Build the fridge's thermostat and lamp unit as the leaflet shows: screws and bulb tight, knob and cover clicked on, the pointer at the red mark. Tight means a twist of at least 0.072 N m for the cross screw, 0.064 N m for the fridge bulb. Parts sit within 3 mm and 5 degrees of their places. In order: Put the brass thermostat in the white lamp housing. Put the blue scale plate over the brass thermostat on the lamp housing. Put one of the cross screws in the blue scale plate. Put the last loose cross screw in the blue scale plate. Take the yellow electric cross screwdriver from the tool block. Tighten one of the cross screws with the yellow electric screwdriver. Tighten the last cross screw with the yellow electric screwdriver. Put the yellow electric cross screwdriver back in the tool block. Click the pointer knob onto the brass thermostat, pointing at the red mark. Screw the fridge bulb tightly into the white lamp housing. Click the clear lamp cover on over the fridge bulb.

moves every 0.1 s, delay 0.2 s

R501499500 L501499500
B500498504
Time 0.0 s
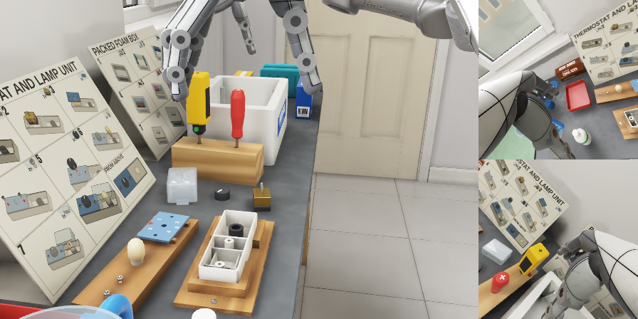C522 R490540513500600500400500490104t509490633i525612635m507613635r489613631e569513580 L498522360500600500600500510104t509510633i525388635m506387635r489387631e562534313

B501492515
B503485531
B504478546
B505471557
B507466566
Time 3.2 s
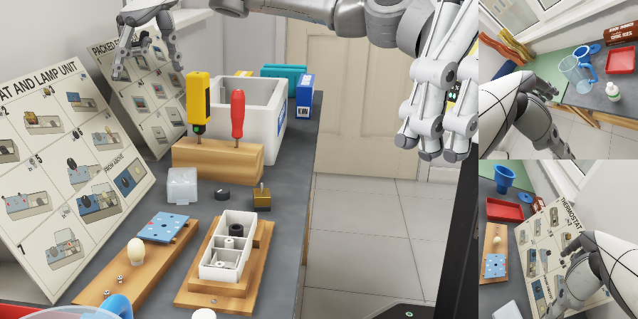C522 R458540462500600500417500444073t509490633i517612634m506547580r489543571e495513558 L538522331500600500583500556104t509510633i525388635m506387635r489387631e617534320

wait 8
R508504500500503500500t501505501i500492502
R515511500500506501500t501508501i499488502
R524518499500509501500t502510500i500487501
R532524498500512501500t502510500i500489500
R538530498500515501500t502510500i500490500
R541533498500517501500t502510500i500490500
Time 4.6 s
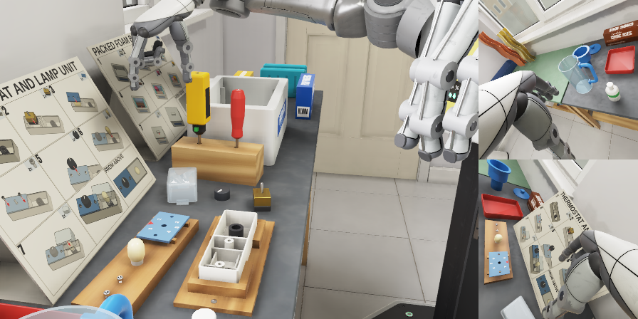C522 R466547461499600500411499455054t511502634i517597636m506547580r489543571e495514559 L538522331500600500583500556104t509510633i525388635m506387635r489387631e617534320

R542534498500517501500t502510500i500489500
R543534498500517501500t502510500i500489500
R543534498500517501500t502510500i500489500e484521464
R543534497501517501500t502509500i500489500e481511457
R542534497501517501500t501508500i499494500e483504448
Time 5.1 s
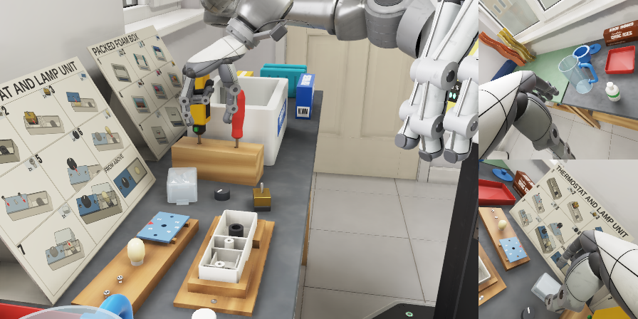C522 R488565460496600499401496484030t513517634i517580636m506547580r489543571e490522548 L538522331500600500583500556104t509510633i525388635m506387635r489387631e617534320

R542533498501517501500t501508500i499494499e484504443
R538531498501515500500t501509500e487497443
R531527498501513500500t500501500i501493499e490486444
R518522500501511501500t500510497i502484496m500500497r500500497e494488458
R508516501501508500500t500501500i500499500m500501500r501500500e497497474
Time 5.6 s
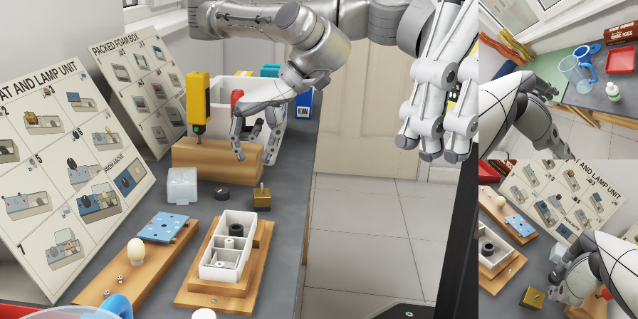C522 R507582459494600500401494512013t515529634i516570635m506547580r489543571e482521521 L538522331500600500583500556104t509510633i525388635m506387635r489387631e617533320

R502508501501505499500t500501500i500502501m500500501r500500501e498499489
R501503501t500509498i501495498m500500499r500500499e499501497
Rt500499501i500504501m500500501r500500501
Rt499499501i499502501m500500501r500500501
R500499500t499495502i498507502
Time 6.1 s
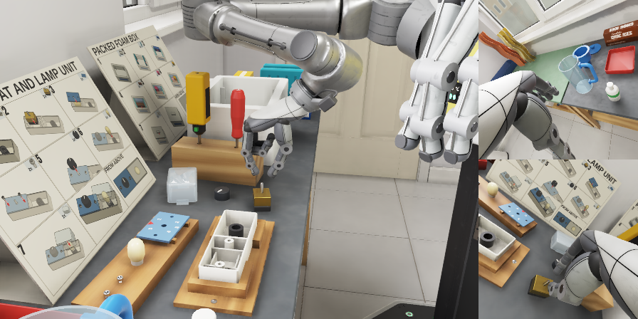C522 R509587459494600501402494520002t516536633i518562633m507547579r489543570e482521515 L538522331500600500583500556104t509510633i525388635m506387635r489387631e617534320

hold
R500502500
R500507501e499500496
R500511501i500501500e500498497
R500513501e499500494
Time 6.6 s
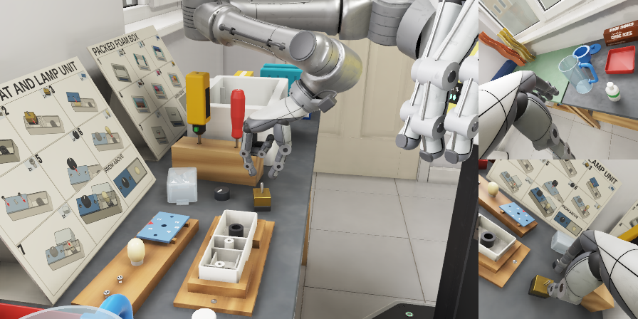C522 R508588459494600501402494520010t515531635i516569635m507547581r489543572e482521514 L538522331500600500583500556104t509510633i525388635m506387635r489387631e617534320

R501513500e499501495
R500510500e499499496
R500506501e499497496
Re499498498
R501500501
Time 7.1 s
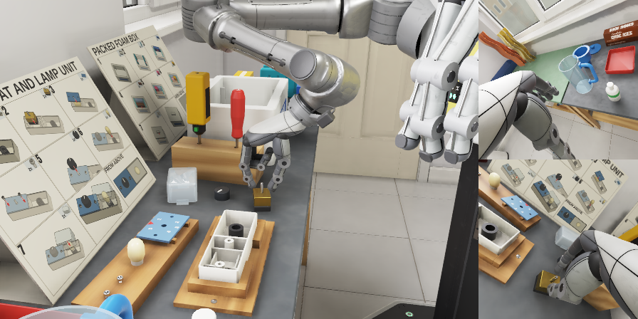C522 R508594459494600501402494520011t515531635i517569635m507547581r489543572e481520512 L538522331500600500583500556104t509510633i525388635m506387635r489387631e617534320

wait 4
R501499501
hold
hold
hold
Rt501505500i500498500
Rt501506500i500496500
Rt501506500
Rt501505500i500496500
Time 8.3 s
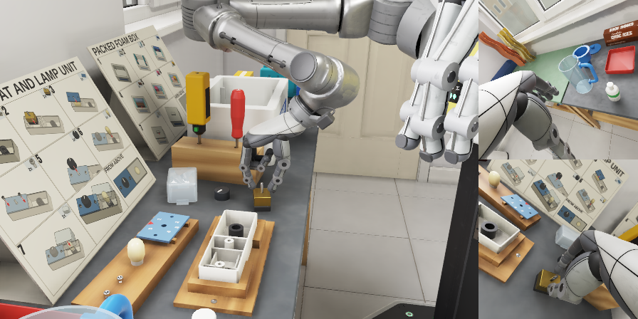C522 R508594459494600501402494520008t516534635i517568635m507547580r489543572e481520512 L538522331500600500583500556104t509510633i525388635m506387635r489387631e617534320

Rt501505500i501496500
Rt501505500i501496500
Rt501505500i501496500
Rt501505500i500496500
Rt500502499i499499499
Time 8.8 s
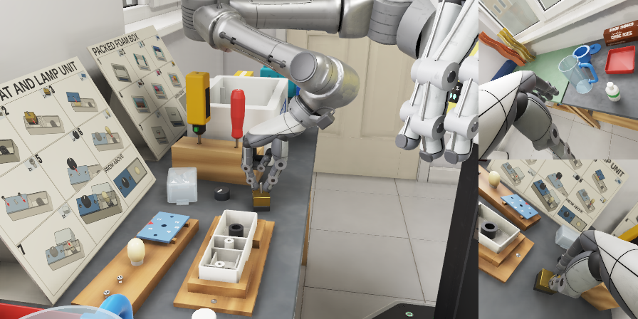C522 R508594459494600501402494520000t517541635i518562635m507547580r489543572e481520512 L538522331500600500583500556104t509510633i525388635m506387635r489387631e617534320

Rt501506498i501495498m500500498r500500498
Rt500508497i501493497m500500496r500500497
Rt500508497r500500497
Rt500507498m500500497r500500497
Rt500507498m500500497r500500497
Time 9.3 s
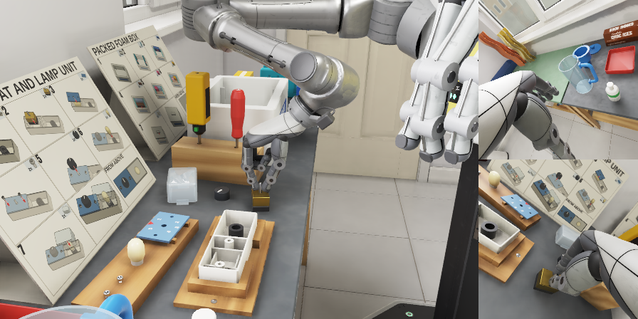C522 R508594459494600501402494520000t517543635i517561635m507547578r489543569e481520512 L538522331500600500583500556104t509510633i525388635m506387635r489387631e617534320

Rt500507498m500500497r500500497
Rt500507497m500500497r500500497
Rt500505498i501496499m500500497r500501497
Rt500504499r500501499
Rt500504499
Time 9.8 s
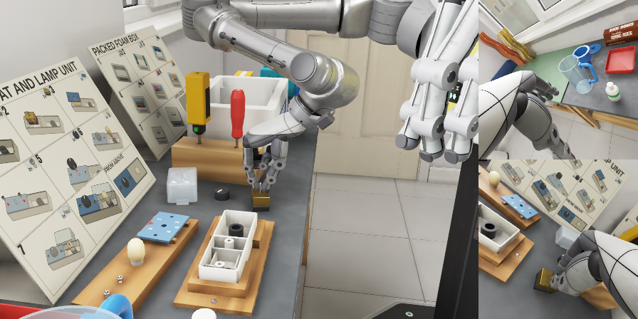C522 R508594459494600501402494520000t517543634i517561635m507548573r489544565e481520512 L538522331500600500583500556104t509510633i525388635m506387635r489387631e617534320

R501494500t500504499m500500501
R501486500t500505499i500496499r500500501e501482496
R499478494e502466490
R497473484500502500500e504459481
R493473472501503500500e507456472
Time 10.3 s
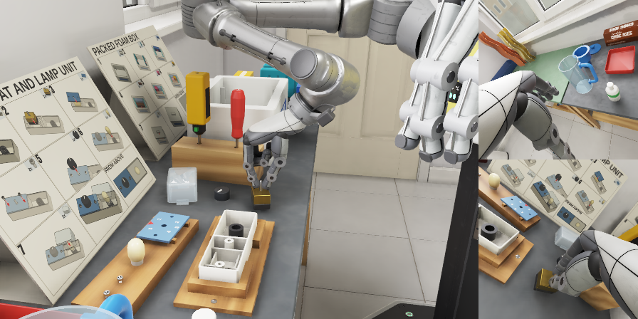C522 R508591459494600501402494520000t517543635i517561635m507548573r489544564e482513510 L538522331500600500583500556104t509510633i525388635m506387635r489387631e617534320

R489474461501505500500e511453463
R487477454500505500500t500505498i501494498e514457460
R487481450499506500500t500507498i501493498m500500499e513473461
R487487450499505500500t500507498i501492498r500501499e510491464
R486493449500505500500t500508498m500500498r500501498
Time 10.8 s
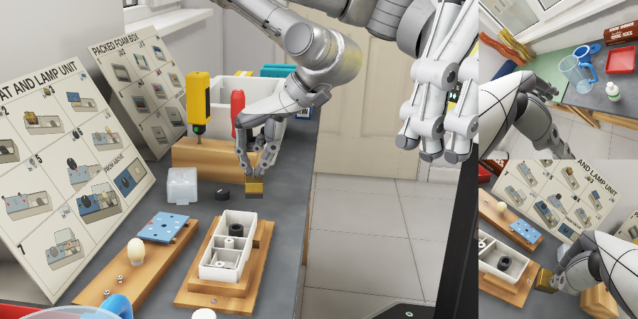C522 R503579440494600502404494526000t517543635i517561635m507548573r489544565e487492492 L538522331500600500583500556104t509510633i525388635m506387635r489387631e617534320

R485498449499505500500t500508497
R486501449499505501500t500508497m500500498
R486503452499505501500t500508497r500500499
R488504457499504501500t499508497
R491507470499503500500t499508497
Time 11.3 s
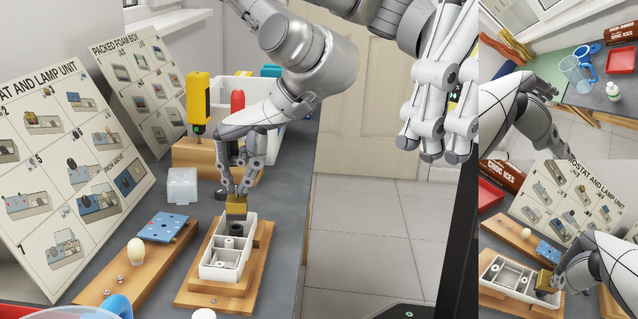C522 R495577413495600503407494536000t517543635i517560636m507548570r489545563e492495473 L538522331500600500583500556104t509510633i525388635m506387635r489387631e617533320

R496511486499503501500t499508497
R499511498t499508498
R500506502t499508498
R500501502499500500500t499508498
R500500501499500500500t499508497
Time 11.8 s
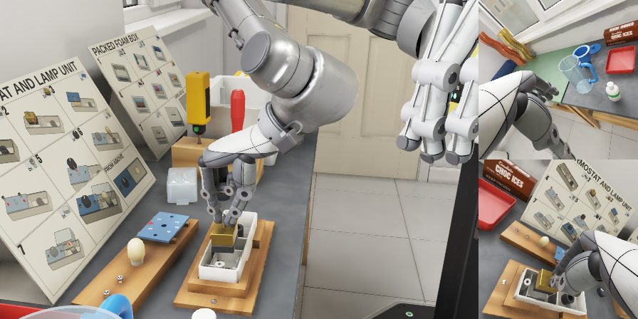C522 R492581402494600503409493541000t517543635i517560636m507548570r489545562e494499465 L539522331500600500583500556104t509510633i525388635m506387635r489387631e617533320

Rt499508497
R502501503497501500500t499508497
R503505505492503501500t499508497
R503508505491504502500t499508498
R502510504494503501500t499508498
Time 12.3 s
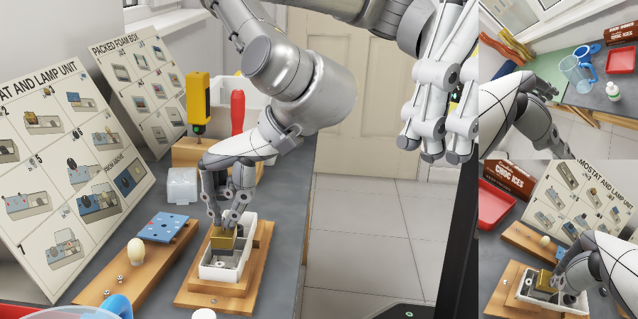C522 R492582402494600500410495542000t517543634i517560636m507548570r489545562e493500467 L539522330500600500583500556104t509510633i525388635m506387635r489387631e617534320

R501508503t499508498
R501505502499500500500t499508497i501493497
R501502502500500500500t499508497
R501500503501500500500t499508497
R499499503503500498500t499508498
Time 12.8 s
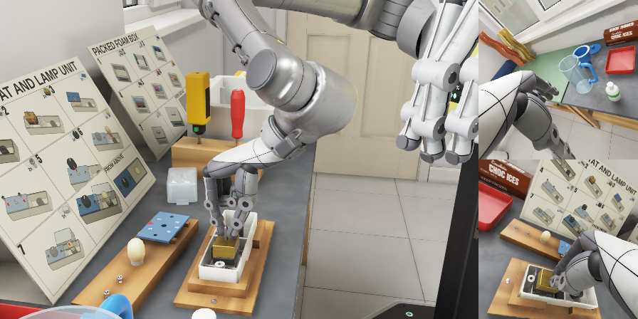C522 R493586403492599492411497545000t517543635i517560635m507548570r489545562e492503468 L539522331500600500583500556104t509510633i525388635m506387635r489387631e617534320

R498500500506500496500t499508498
R497501497506500494500t499508498
R495503497504499492500t499508497
R495502499501499492500t499508497
R497501501t499508497
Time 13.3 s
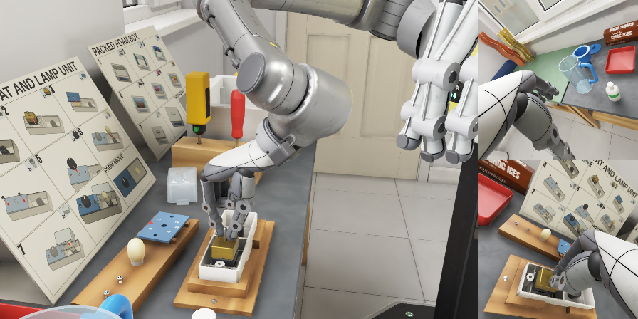C522 R492587403499600500411499545000t517543635i517560635m507548570r489545562e492504467 L539522330500600500583500556104t509510633i525388635m506387635r489387631e617534320

R499500502t498508498
R499499501500500502500t498508498
R499499501501500504500t498508498
R503500501501500507500t498508497
R505501501501500507500t498508497
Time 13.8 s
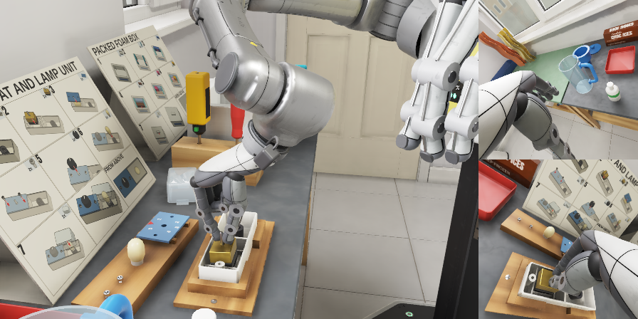C522 R491588403503600501411502545000t517543635i517560635m507548570r489545562e492505467 L539522331500600500583500556104t509510633i525388635m506387635r489387631e617534320

R505501500501500506500t498508497
Rt498508498
Rt498508498
Rt498508497
Rt498508497
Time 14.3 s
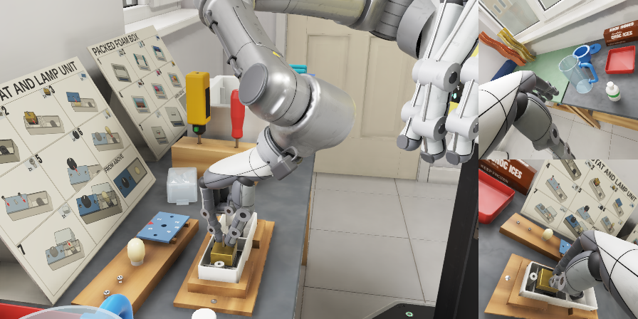C522 R492589402494600503411494545000t517542635i517560635m507548570r489545562e494505464 L539522330500600500583500556104t509510633i525388635m506387635r489387631e617533320

Rt498508497
R501501501t498508498
R501503501t498508498
R500506502t498508497
R500506502t498508497
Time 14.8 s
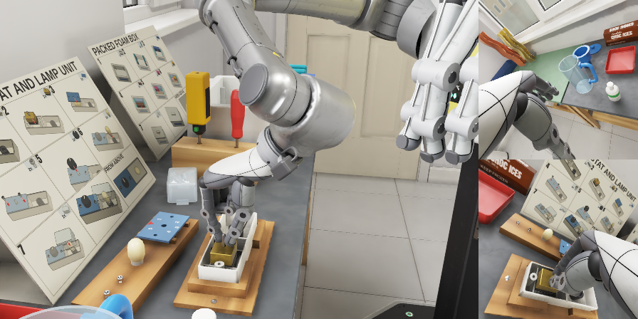C522 R492589402494600503411494545000t517542635i517560635m507548570r489545562e494505463 L539522331500600500583500556104t509510633i525388635m506387635r489387631e617534320

R500504502t498508497
R501501501t498508498
Rt498508498
Rt498508498
Rt498508497
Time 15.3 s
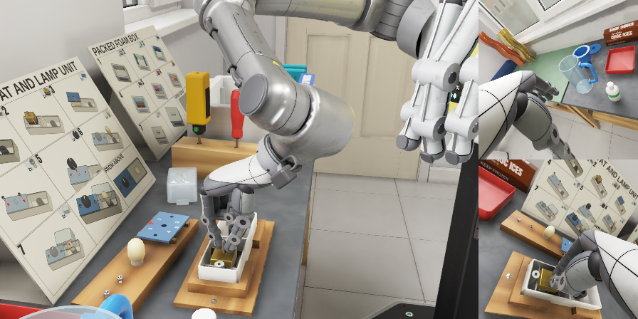C522 R492591402494600503411494545000t517543635i517560635m507548570r489545562e494506463 L539522331500600500583500556104t509510633i525388635m506387635r489387631e617533320

Rt499504499i501496499
Rt500499500i500499500
Ri500501500
Rt500499500
Rt500499500i500501500
Rt500499500i500501500
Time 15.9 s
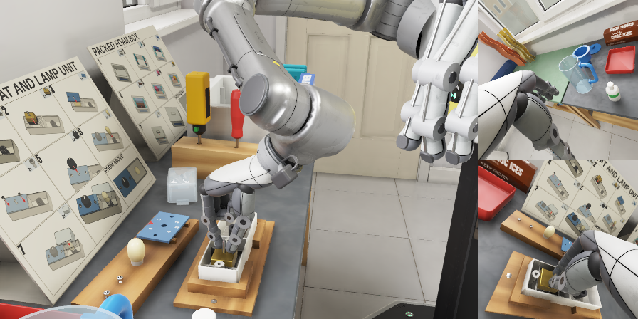C522 R492591402494600503411494545000t517541635i517562636m507548570r489545562e494506463 L539522331500600500583500556104t509510633i525388635m506387635r489387631e617534320

Rt499495500i499505500m500500501
Rt499491500i499508500m500501504r500499504
Rt499492499m500500505r500499506
Ri499503500m500500504r500499506
Rr500499505
Ri500499500m500500502
R500497501t500501500m500500502
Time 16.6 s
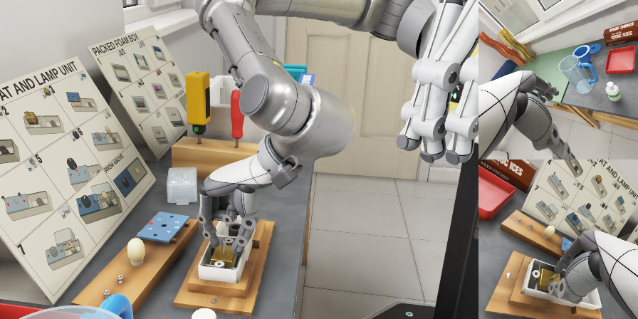C522 R492591402494600503411494545010t516532634i516569635m507548575r489544568e494506463 L539522331500600500583500556104t509510633i525388635m506387635r489387631e617534320

R500492501m500500502r500500501
R500486502m500500502
R500482502m500500502
R500482501
R501486501m500500502
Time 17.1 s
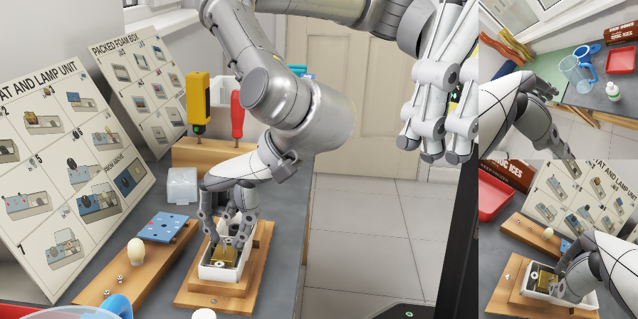C522 R492588403494600503411494545009t516533634i517569636m507548578r489543571e494503464 L539522331500600500583500556104t509510633i525388635m506387635r489387631e617534320

R501491501
R500495501
hold
hold
hold
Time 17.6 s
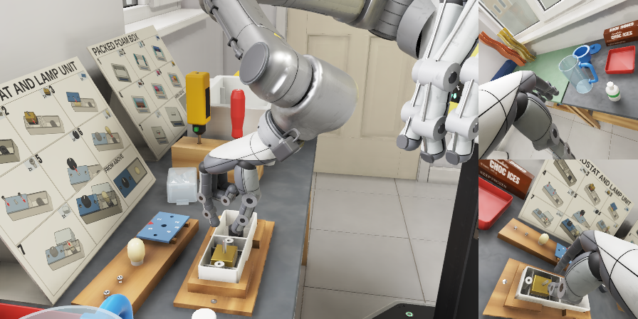C522 R492583402494600503411494545009t516533634i517569636m507547580r489543571e494501465 L539522331500600500583500556104t509510633i525388635m506387635r489387631e617534320

R494500507500499500500t499496500i499504500
R486501514500498500500t499493500i500507500
R475501524499497499500t499490500i500510500
R468502531499495498500t498489500i500511500
R462502536499494498500t498489500i500511500
R460503537499494498500t498489500i500511500
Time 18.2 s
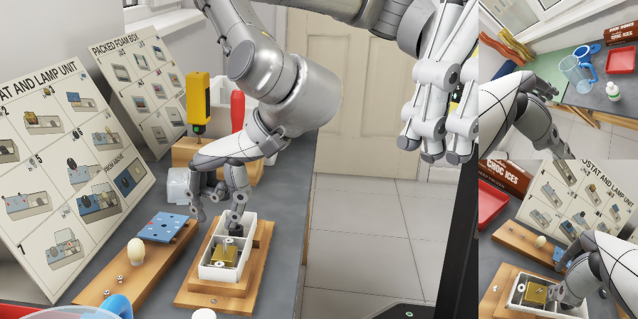C522 R485583409495600502409495542022t514524634i517577636m507548580r489543571e489500476 L539522330500600500583500556104t509510633i525388635m506387635r489387631e617534320

R462503535499494499500t498489500i500511500
R468504530500495499500t499491500i500509500
R480508519500496499500t499494500
R491512509500497500500
R498509502i500501500
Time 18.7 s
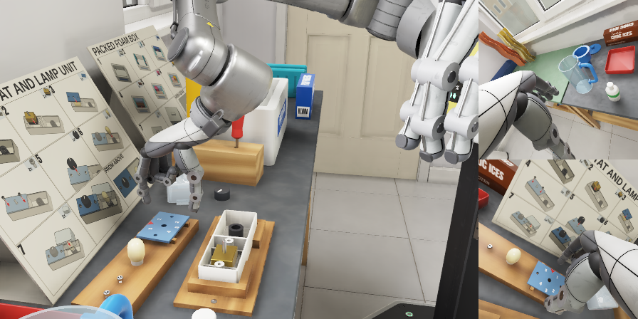C522 R467586426498600501405498532046t512508634i516594636m507548580r489543571e484499496 L539522331500600500583500556104t509510633i525388635m506387635r489387631e617534320

hold
R501499501499500500500
R501499501
hold
hold
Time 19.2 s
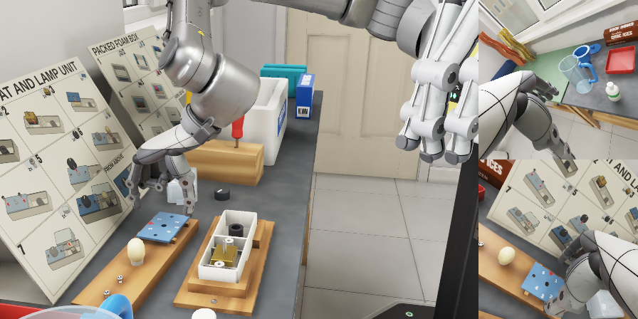C522 R465589427498600500405498530049t511506634i516595636m507548580r489543571e484500497 L539522331500600500583500556104t509510633i525388635m506387635r489387631e617534320

hold
R501505501
R502511501
R501514501
R501514500
R501513501
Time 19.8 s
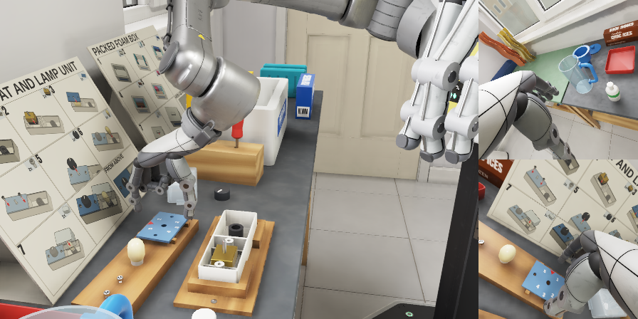C522 R466592427498600500405498530049t511506634i516595636m507548580r489543571e484503496 L539522331500600500583500556104t509510633i525388635m506387635r489387631e617534320

R501511501
R500506501
R500502501
hold
R501499501
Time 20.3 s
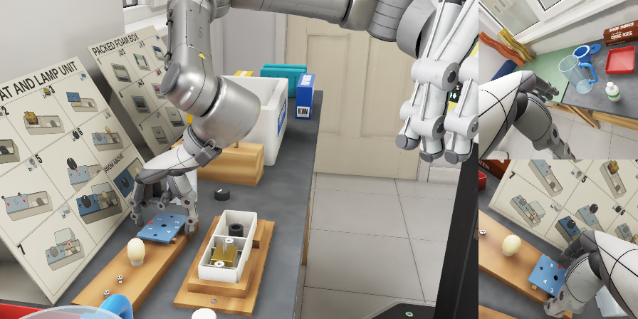C522 R465598427498600500405498530049t511506634i516595636m507548580r489543571e483506495 L538522331500600500583500556104t509510633i525388635m506387635r489387631e617534320

Ri500499500
Rt501503500i500496500
Rt501507500i500492500
Rt502509500i500490500
Rt502509500i500496500
Rt501502500i500496500
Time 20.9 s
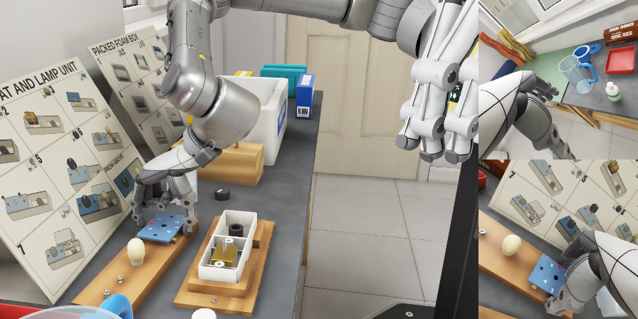C522 R466598427498600500405498530039t512512634i516588636m507548580r489543571e483506495 L538522331500600500583500556104t509510633i525388635m506387635r489387631e617534320

Ri500496500
Rt500507499i501490499m500499497r500500498
Rt500509499r500500497
Rt501512499i501489499m500500496r500500497
Rt501514499i501489499m500500497r500500497
Rt501515498i501487498m500500497r500500497
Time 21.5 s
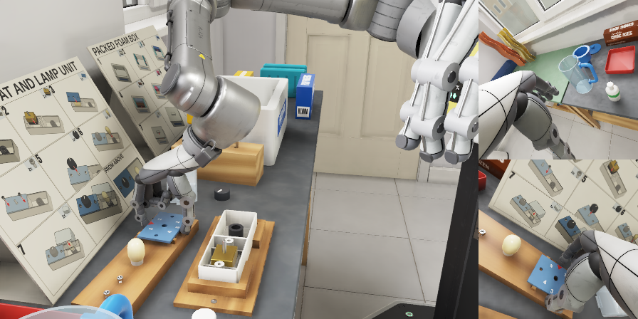C522 R466598427498600500405498530035t513514634i517584635m507547577r489544569e483506495 L539522331500600500583500556104t509510633i525388635m506387635r489387631e617534320

Rt501517498i501486498m500500497r500500497
R500498501t501516498m500500497r500500497
R500492501t501515499m500500497r500501497
R502484499t501516498m500500497r500501497
R510478492t501516498m500500497
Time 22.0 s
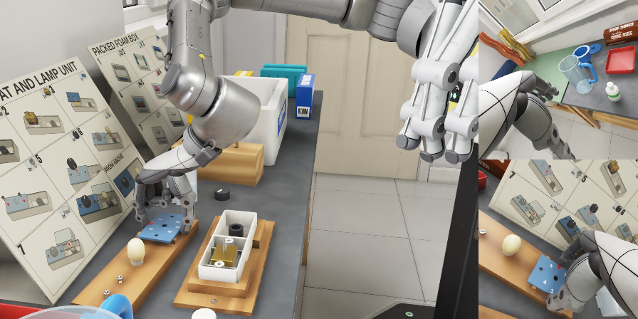C522 R465597427498600500405498530034t513514634i517583636m507547572r489544564e484505495 L538522331500600500583500556104t509510633i525388635m506387635r489387631e617534320

R518478484501499500500t501516498m500501497r500501498
R528482474500497500500t501516498
R534487469500497500500t501516498m500501499r499501499
R538489466500497500500t501516498r499501499
R538490466500497500500t501516498
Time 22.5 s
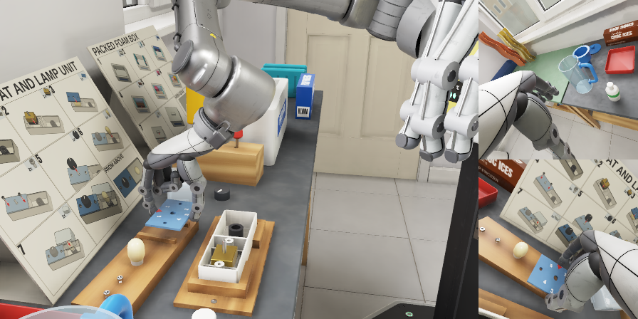C522 R474588419498600500404498528035t513515634i517583636m507548568r489545561e486501486 L539522331500600500583500556104t509510633i525388635m506387635r489387631e617534320

R534492470500497500500t501516498
R528495475500497499500t501516498
R517502485500497499500t501516498
R507509495t501516498
R501508501t501516498
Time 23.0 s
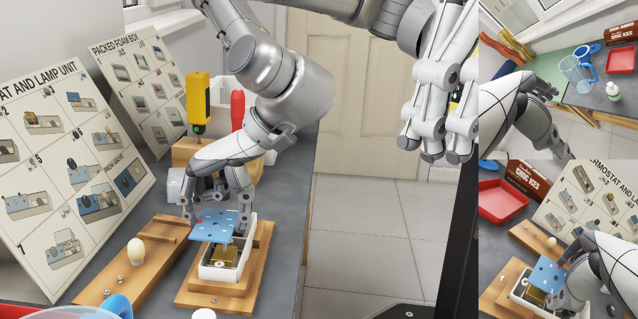C522 R491584402498600501403498523035t513515634i517583636m507548568r488546560e491501471 L539522331500600500583500556104t509510633i525388635m506387635r489387631e617533320

Rt501516498
R500499501t501516498
R500499501t501516498
Rt501516498
R500502502t501516498
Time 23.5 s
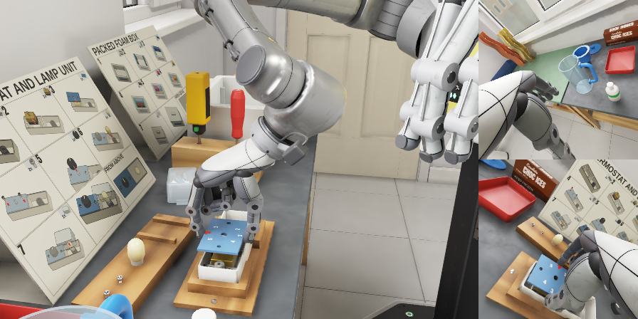C522 R491587402499600501402498522035t513515634i517583636m507548568r488546560e491502470 L539522331500600500583500556104t509510633i525388635m506387635r489387631e617534320

R501504502t501516498
R501505502t501516498
R501505501499500501500t501516498
R501505501t501516498
R501505501t501516498
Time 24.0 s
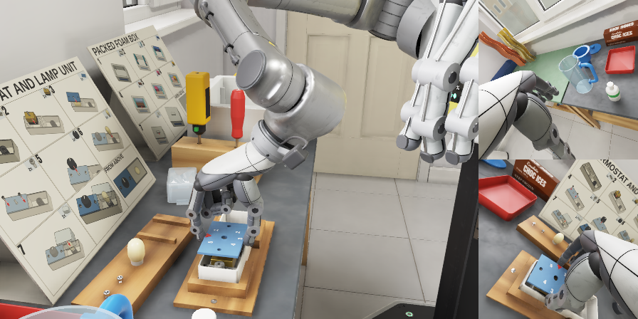C522 R491589402498600500402498522035t513515634i517583636m507548568r488546560e491503470 L539522331500600500583500556104t509510633i525388635m506387635r489387631e617534320

R500505501t501516498
R500505501t501516498
R500505502t501516498
R500505502t501516498
R500504502t502516498
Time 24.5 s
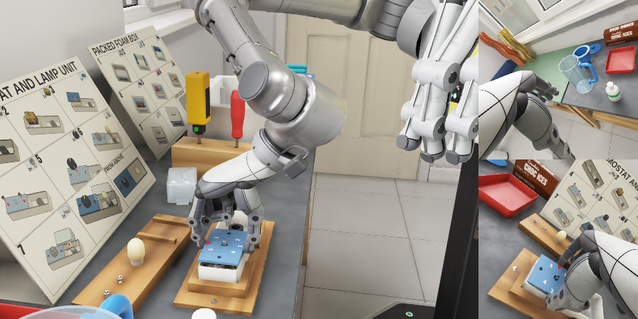C522 R491592402498600500402498522035t513515634i517583636m507548568r488546560e491505469 L539522331500600500583500556104t509510633i525388635m506387635r489387631e617534320

R501502501t502515498
hold
Rt501515498i501485497
hold
Rt501508499i501491499
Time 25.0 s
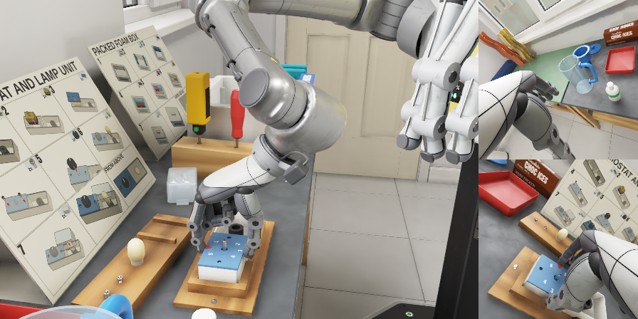C522 R491593402498600500402498522034t513515634i517584636m507548568r488546560e491506469 L539522331500600500583500556104t509510633i525388635m506387635r489387631e617534320

Rt500501500i500499500
Rt500499500i500501500
hold
Rt500499500i500501500
Rt500499500
